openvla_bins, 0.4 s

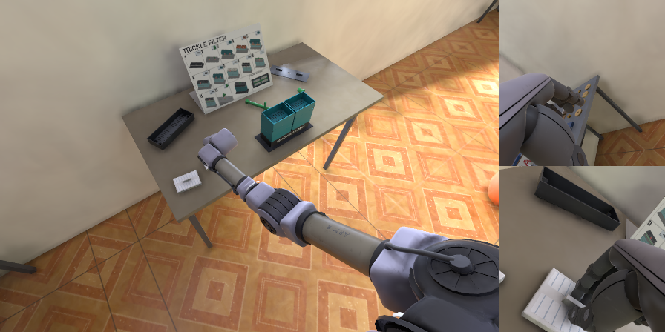R -154 -41 940, -1 54 84, -54 -71 45, 5, tips 15 35 124, 21 56 126, 5 55 126, -11 40 66, -27 38 60. L -530 379 359, -36 46 81, 83 56 4, 96, tips 15 12 123, 26 -105 124, 5 -106 125, -16 -106 122, -40 -102 103. Base. Head -46 57. Camera 1577, 0 -54 -84

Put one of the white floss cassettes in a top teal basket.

128 128 128 128 128 128 0 130 143 122 128 121 125 128 122 124 128 128 126 128 128 126 128 128 128 128 128 128 255 128 128 128 128 128 128 128 128 128 128 128 128 128 128 128 128 128 128 128 128
